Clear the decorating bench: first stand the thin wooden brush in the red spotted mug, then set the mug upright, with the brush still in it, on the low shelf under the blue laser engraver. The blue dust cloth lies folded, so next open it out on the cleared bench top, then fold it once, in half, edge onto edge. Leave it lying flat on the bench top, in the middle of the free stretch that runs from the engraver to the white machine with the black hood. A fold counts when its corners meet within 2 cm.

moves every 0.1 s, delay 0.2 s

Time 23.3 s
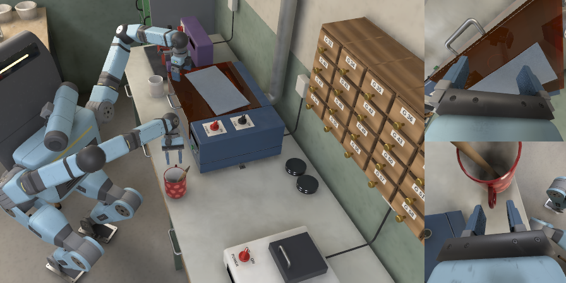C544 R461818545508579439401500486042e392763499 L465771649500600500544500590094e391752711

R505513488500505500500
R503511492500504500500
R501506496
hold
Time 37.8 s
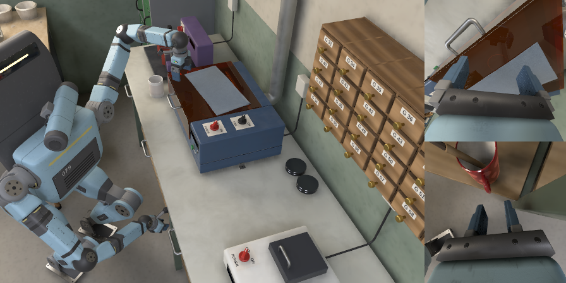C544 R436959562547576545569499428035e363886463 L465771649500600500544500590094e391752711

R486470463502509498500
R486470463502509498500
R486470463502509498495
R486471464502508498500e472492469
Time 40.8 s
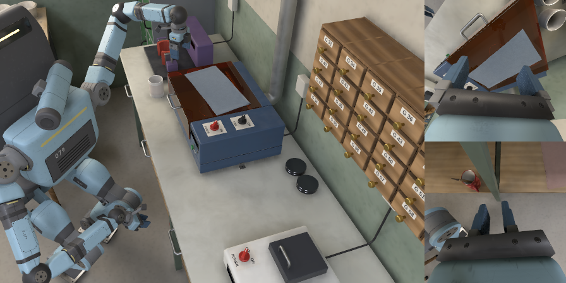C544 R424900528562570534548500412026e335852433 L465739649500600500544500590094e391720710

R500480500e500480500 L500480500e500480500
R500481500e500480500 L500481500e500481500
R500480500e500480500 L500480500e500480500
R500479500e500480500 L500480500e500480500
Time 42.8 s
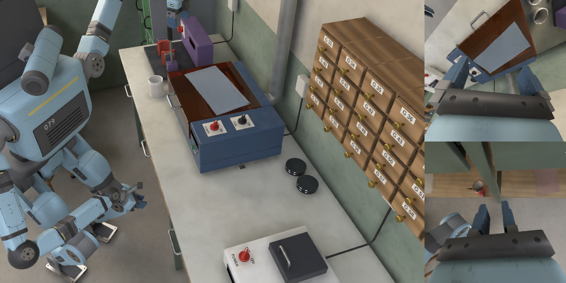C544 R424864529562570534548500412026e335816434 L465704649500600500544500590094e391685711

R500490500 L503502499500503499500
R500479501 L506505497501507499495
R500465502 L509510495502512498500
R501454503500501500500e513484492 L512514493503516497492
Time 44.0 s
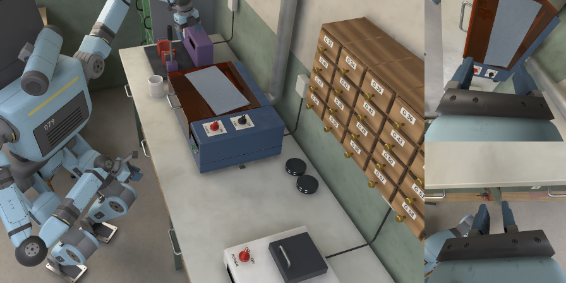C544 R424813531563571532546499411026e351799428 L478718641513599505586486549073e403690710

R510453508500502500500e528478507 L513514492503518496500
R516456510 L514514492502518497496
R524461513500503500500 L514515492502517497500
R530465516500504500500 L514515492503518496497
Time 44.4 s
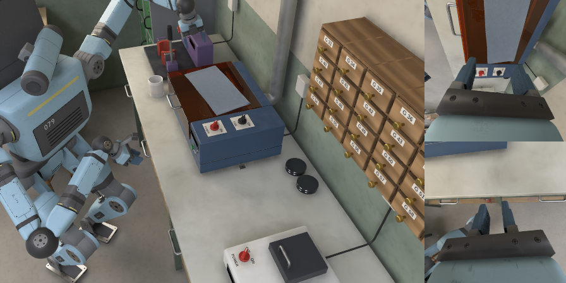C544 R428792535563571531544500410026e363789432 L484724638520598504595480523065e408693709

R534468519500505500500 L513515492503518496500
R535470519500505499500 L513515492503517497497
R528477515500504499500 L514514492503517497500
R518486509 L513514491504517496500
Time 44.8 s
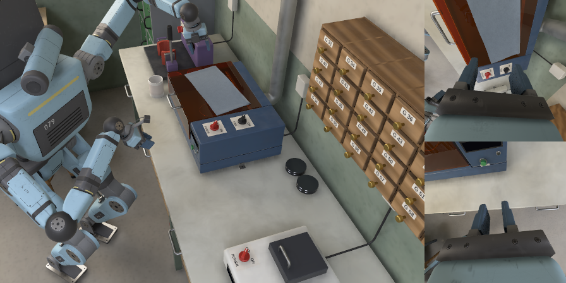C544 R443777543565571526537500407026e379780443 L490731634526597503597474495059e412695708

R509493504 L513514491505517496500
L513514491505517497500
L513514492506517497500
L513515492506517496497
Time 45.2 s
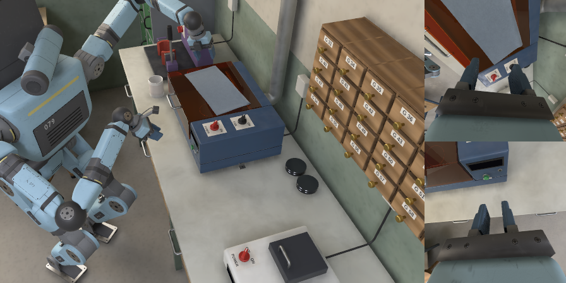C544 R448773545566571525536500407026e383777447 L496738630531595502590471468059e417696705

L513515492506516496500
L513514492507516496500
R500500500 L513514492508516496500
L513514492508516496500
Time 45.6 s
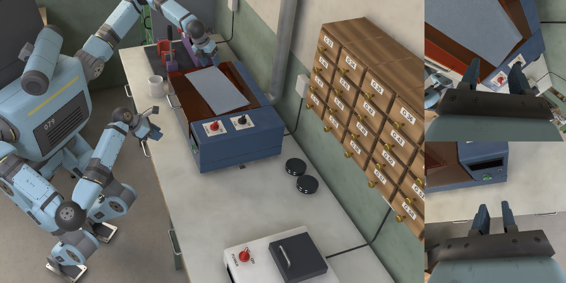C544 R447774545566571525536500407026e382777447 L502744627537593503577471443056e421695702

L514514492507516496500
L514515492507516496500
L513515492508516496500
L513514492508516496500
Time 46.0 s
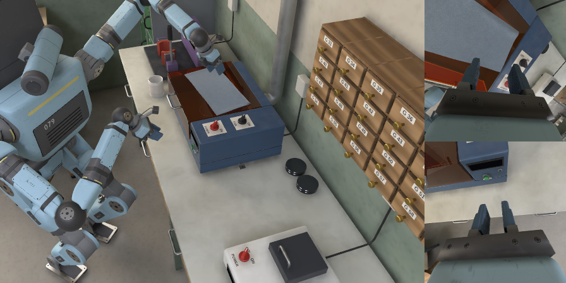C544 R448774545566571525536500407026e382777447 L509751623544590504558475423056e425695698

L513514492508516496500
L513514492507516496500
L514514492507516496500
L514514492508516496500
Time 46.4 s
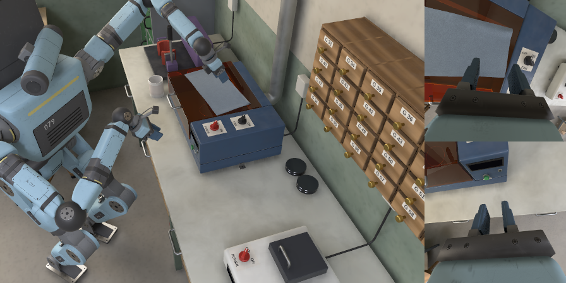C544 R447774545566571525536500407026e382777447 L514758620550587503536483408056e430695693

L513514491508516496500
L512515491507516497500
L511517493507514497500
L510519494506512497500
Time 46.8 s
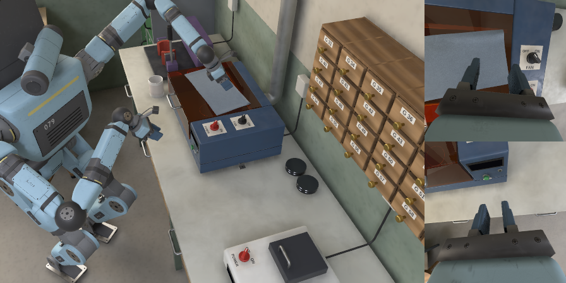C544 R447774545566571525536500407026e382777447 L520764616555584501511494401056e434695689

L506523496504508498500
L503526498501504499500
L501523499
L500516501500500500500
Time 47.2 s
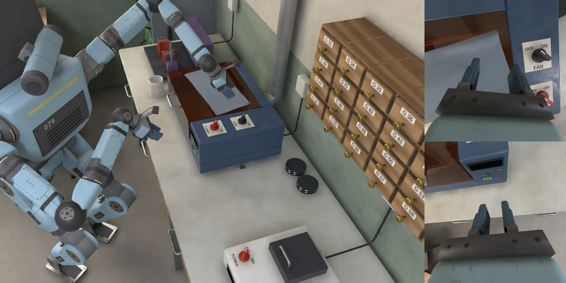C544 R448774545566571525536500407026e382777447 L524774614557582499498500400056e438698686

L499508500
hold
L500500500
hold
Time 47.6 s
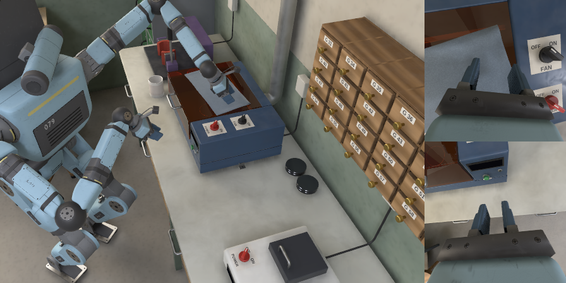C544 R447774545566571525536500407026e382777447 L523779614557582499498500400056e439699685

hold
L500502500
L500504500
L500505500
L501506500
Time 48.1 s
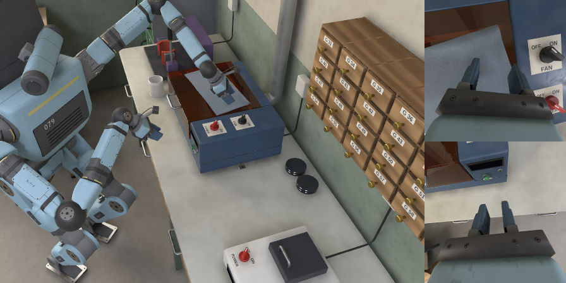C544 R447774545566571525536500407026e382777447 L524780614557582499498500400056e440699685

L500506500
L500506500
L500506500
L500505500
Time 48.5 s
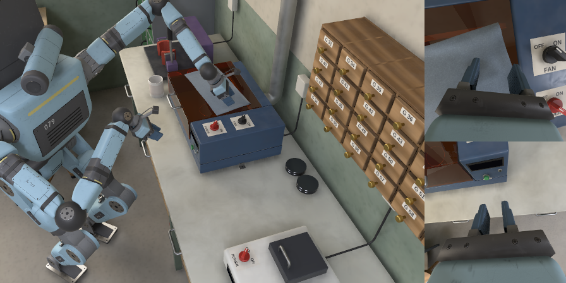C544 R448774545566571525536500407026e382777447 L524782614557582499498500400056e441700684

L500505500
L500506500
L500506500
L500505500
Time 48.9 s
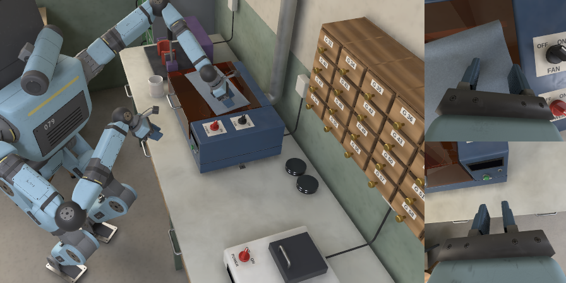C544 R447774545566571525536500407026e382777447 L524785614557582499498500400056e441701683

L500500500
hold
hold
hold
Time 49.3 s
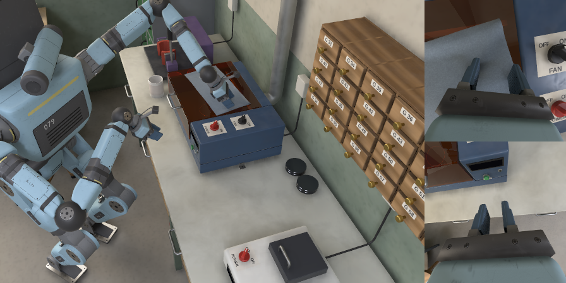C544 R448774545566571525536500407026e382777447 L524785614557582499498500400056e441701683

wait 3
L500501500
hold
hold
L497501498500501500500
L493501494500502500500
L487501489500504500500
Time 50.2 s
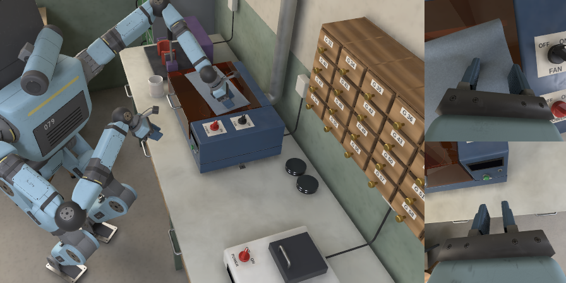C544 R448774545566571525536500407026e382777447 L523785613557582498497500400056e441701683

L482501484500506500500
L480502482500507500500
L480502482500507500500
L479502482500507500500
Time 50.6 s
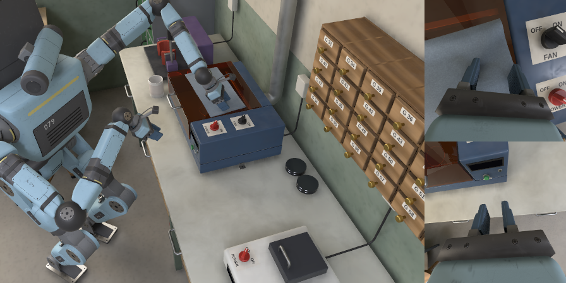C544 R447774545566571525536500407026e382777447 L516785607557582494489500401056e441699683

L479502481500507500500
L479502482500506500500
L481502483500506500500e502500496
L486502487500505501500e502501498
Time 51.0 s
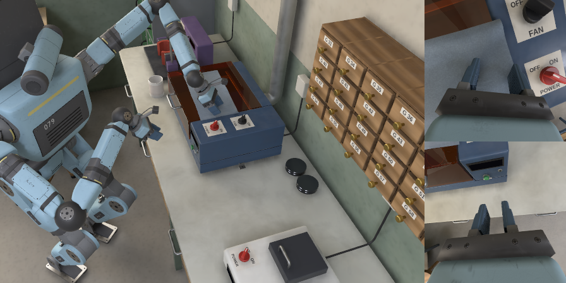C544 R447774545566571525536500407026e382777447 L507785599557581488479500402056e441697682

L491502492500503501500
L495502496
L498502498500501500500
hold
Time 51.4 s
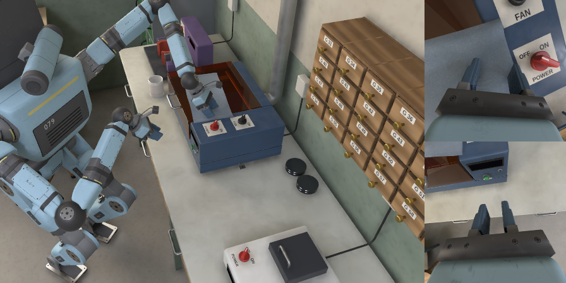C544 R447773545566571525536500407026e382777447 L503785595556582485475500403056e441697681

hold
L500494502
L499485504500500500497
L495477511500499500500
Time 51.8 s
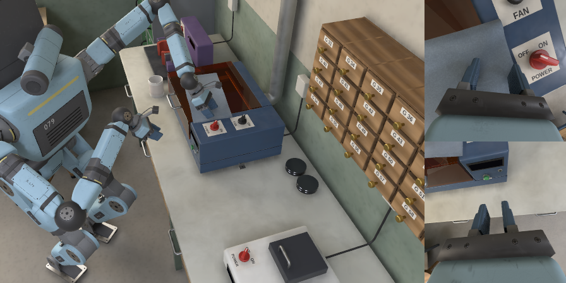C544 R448774545566571525536500407026e382777447 L502784595556582485474500403056e440697682

L491475520500497499493
L485483533500494498500
L480494543500492498494e472519545
L478499547500492498500e469531550
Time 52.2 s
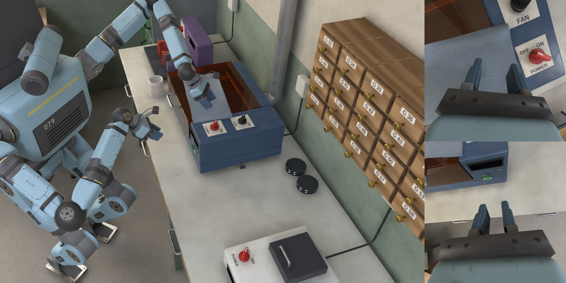C544 R447773545566571525536500407026e382777447 L498775604558581488479500402049e432696692

R501500501 L478500546500492497495
R502499504 L481500538500493498500
R504499507 L484500530500494499500e475531530
R506500508500501500500 L487501526501495499500e477515520
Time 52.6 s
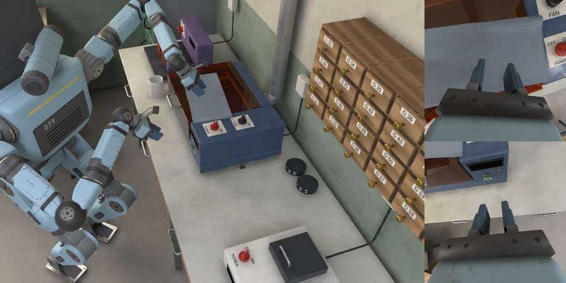C544 R448773546566571525536500407026e383777448 L489774623562579494490500401038e418712713

R509500513 L486500528501495498494e471484511
R515498523500501500500 L483499534501494498500e463464506
R519497531500502500500 L480498540500492498495e457460503
R523497537500502500500 L479500544500492498500
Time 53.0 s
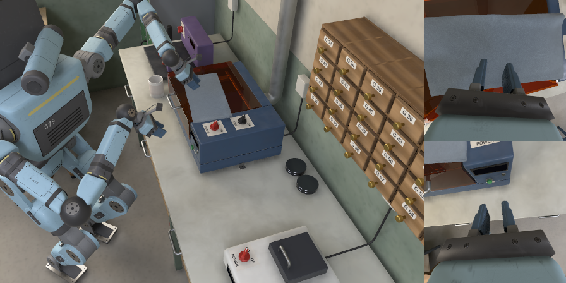C544 R453773553566571524534500406026e387776455 L482774636564577499498501400032e404708719

R526497541500502500500 L479502545500492498500
R527497541500502500500 L480506539500494499500
R527497541501502500500 L483509532500497499500
R529500538501502499500 L489509522
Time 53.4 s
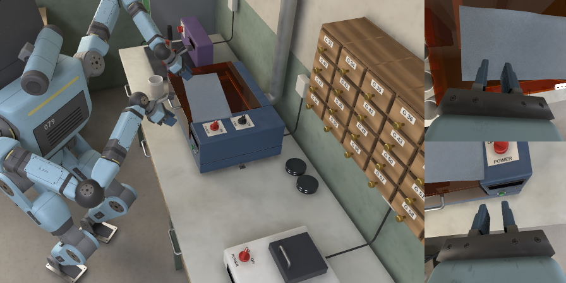C544 R464772570567571522531500405026e396772473 L472775655566575506509500400027e384694719

R531504533500502499500e512478533 L494508513
R535511525e509480528 L497505506
R536515516e506492528 L499501501
R529514510e503498521
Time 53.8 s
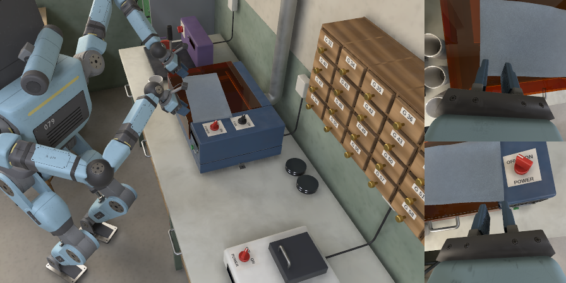C544 R477774585568571520529500404026e401765489 L469779662567574506510500400027e378691719

R519510505e502494511
R509505502e501494503
hold
R500500499
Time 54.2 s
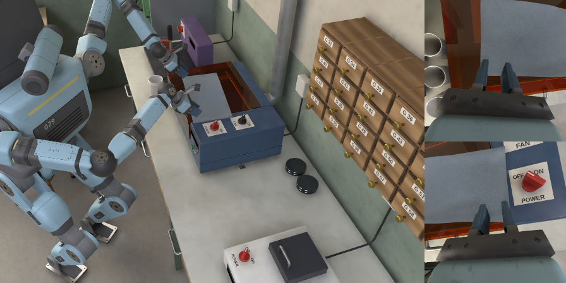C544 R486778588568571520529500404026e402762495 L469779662566574506510500400027e378691719

hold
hold
hold
R500500500 Le499508505
Le497520511
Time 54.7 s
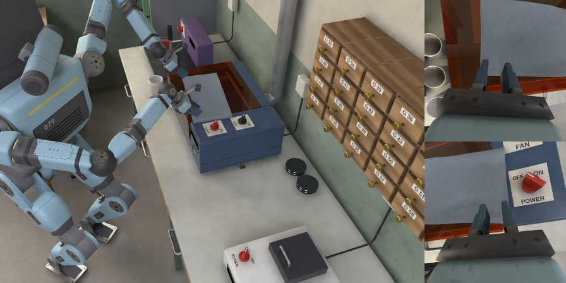C544 R487778588568571520529500404026e402762495 L469778662566574506510500400027e378691719

Le495527515
Le495528515
Le496528513
Le496528512
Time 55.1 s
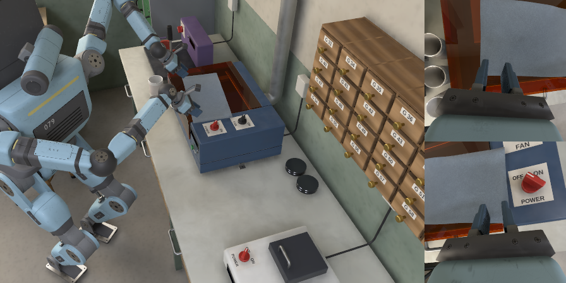C544 R487778588568571520529500404026e402762495 L469779662566574506510500400027e376702725

Le496528511
Le498527509
Le498526508
Le498525507
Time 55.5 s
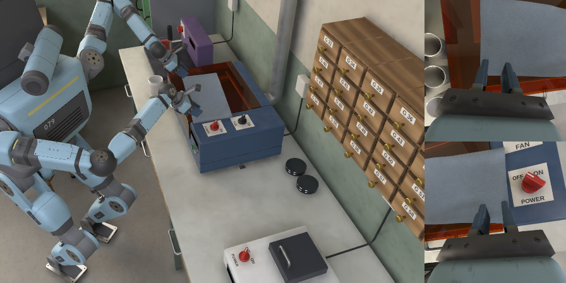C544 R487778588568571521529500404026e402762495 L469778662566574506510500400027e374714730

Le498523506
Le499524505
Le500525504
Le499522504
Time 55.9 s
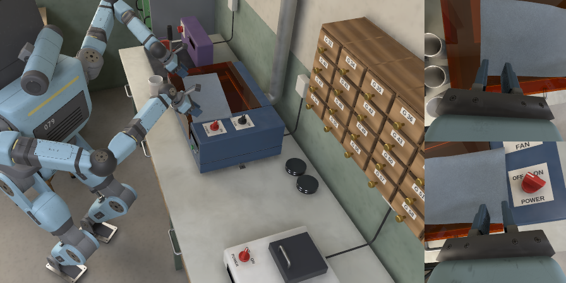C544 R487778588568571521529500404026e402762495 L469779662566574506510500400027e373725733

Le499521503
Le500522502
Le500523502
Le501522501
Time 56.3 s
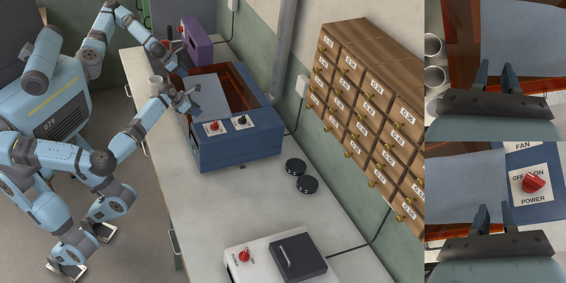C544 R487778588568571521529500404026e402762495 L469779662566574506510500400027e373735734

Le500519501
Le502519500
Le502522499
Re500498500 Le502525500
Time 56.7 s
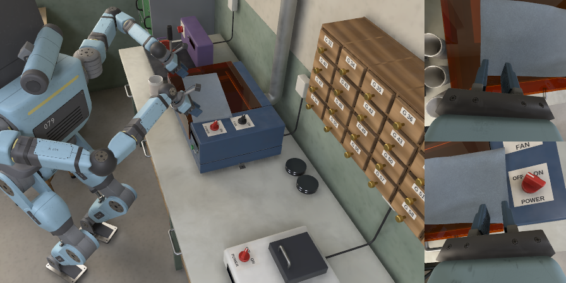C544 R486779588568571520529500404026e402763495 L469779662566574506510500400027e373743735

Le502527498
Le501524498
Le502521497
Le502519497
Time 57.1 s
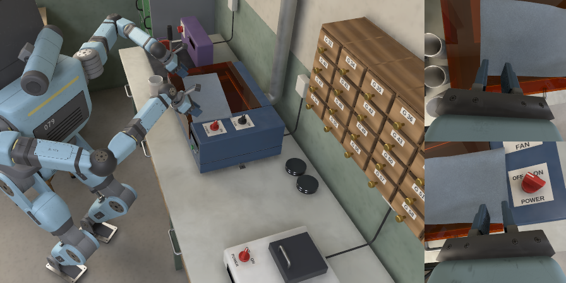C544 R486778588568571520529500404026e403762495 L469779662566574506510500400027e373754734

Le501520497
hold
hold
L500500500
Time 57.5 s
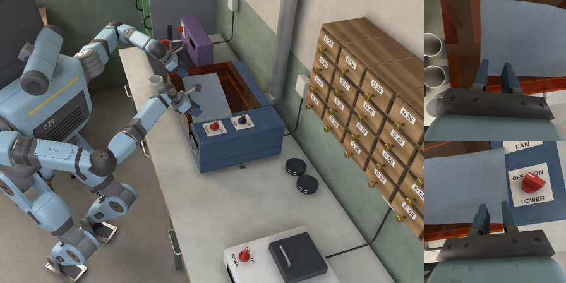C544 R487778588568571520529500404026e402762495 L469778662566574506510500400027e373761733

hold
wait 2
R499502500 L501502500
R498504499 L501504500
R498505499 L501505500
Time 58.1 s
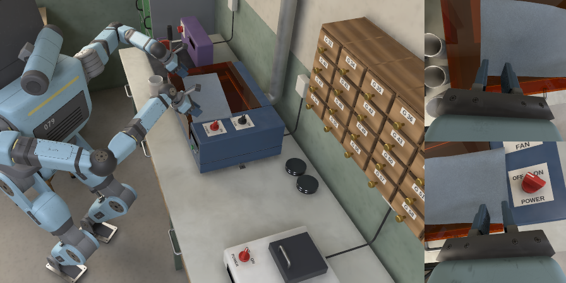C544 R486778588568571520529500404026e402762495 L469779662566574506510500400027e374761733

R498505499 L502505500
R498505499 L502505500
R498505498500501500500 L501505500
R498505499 L501505500
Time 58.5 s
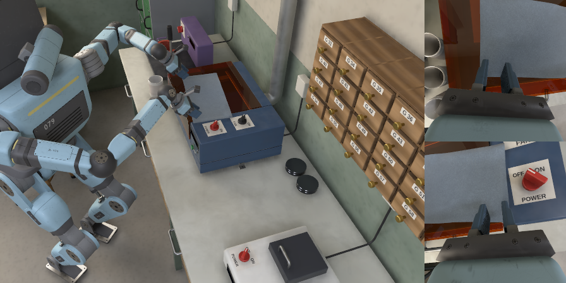C544 R485781588568571521529500404026e402764494 L470781662566574507510500400027e374760733

R499505500 L501505501
R500505500 L500505501e499503499
R500506500 L500505500e499503500
R500506500 L500505500e499502500
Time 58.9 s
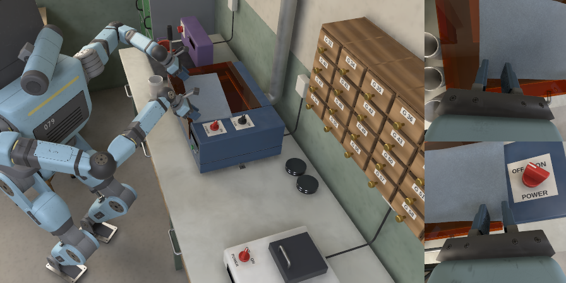C544 R485783587568571520528500404026e402765494 L470783662566574506510500400027e373760733

R500505500 L500506500
R500505500 L500506500500499500497
R501500500 L500500500500500500500
hold
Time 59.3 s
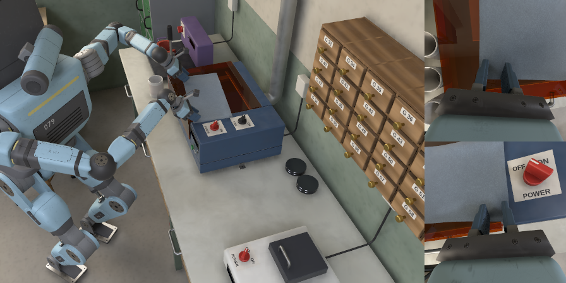C544 R485784587568570520528500404026e402766494 L470785662567574507510500400027e373761733

hold
hold
hold
hold
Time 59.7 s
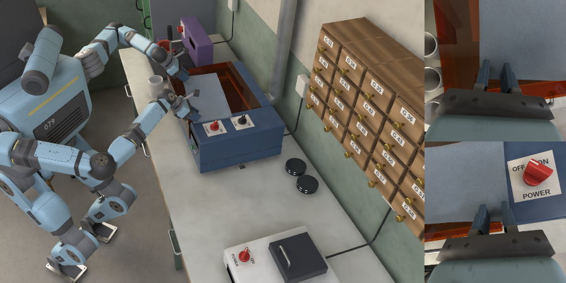C544 R485784587568571520528500404026e402766494 L470784662567574506510500400024e373761734

R500501500 L500501500
R500502500500500500494 L500502500500499501496
R500502502 L501502499
R500502503500500500493 L501502497500500500490
R500502504 L501502497
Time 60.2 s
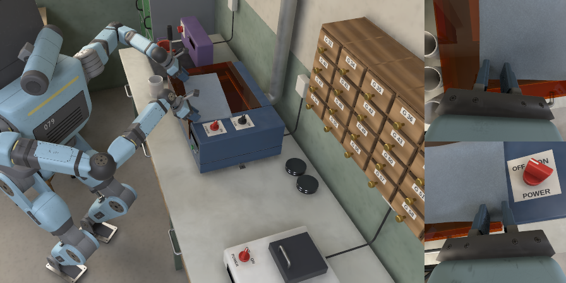C544 R485784587568570520528500404020e402766494 L470785662566575507510500401024e374760733

R500502503500500501495 L501502497500500500495
R500502504 L501502496
R500502504500500500497 L501502496500500501497
R499502504 L501502496
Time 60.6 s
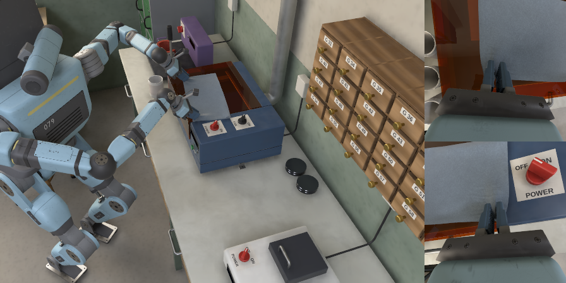C544 R484784589568571520528500404009e402766495 L470785660567574507510500401008e375760733

R500502503 L501502497500500500504
L501502498
hold
R501502501500500500496 L500502500500500500497
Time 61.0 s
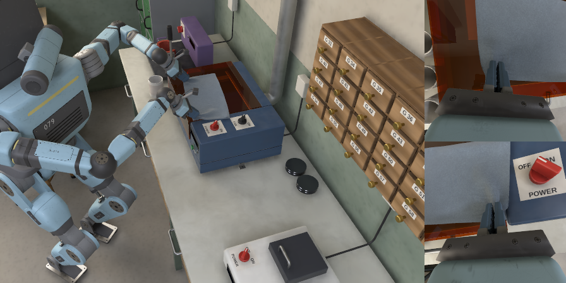C544 R484784590568571520528500404004e402766496 L470785659567574507510500401003e377759733

hold
R500502501500500501504
L501502500500500501505
R501502501500500500500
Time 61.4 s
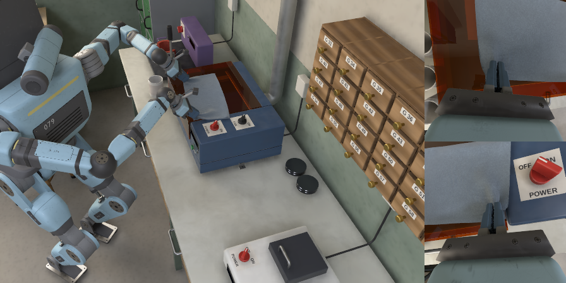C544 R484784590568571520528500404002e402765496 L470785659567574507510500401002e377759733

hold
L500502500500500500497
hold
hold
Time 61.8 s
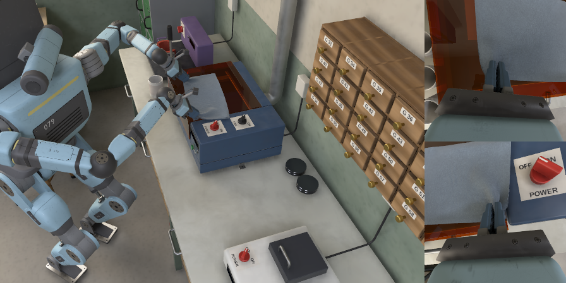C544 R484784590568571520528500404003e402765496 L470785659567574507511500401004e377759733

R501501500 L501501500500500500505
hold
L500501500500500500497
hold
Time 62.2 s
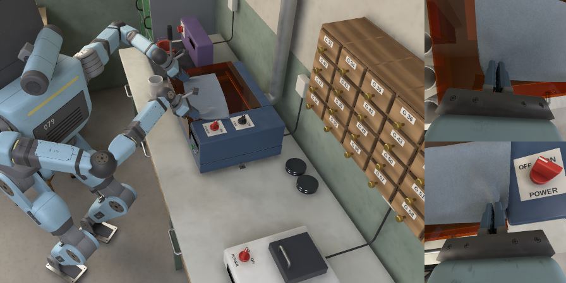C544 R484784590568571520528500404003e402765496 L470785659567574507511500401004e377759733

hold
hold
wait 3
R501499500 L502499500
R503494500 L504494500
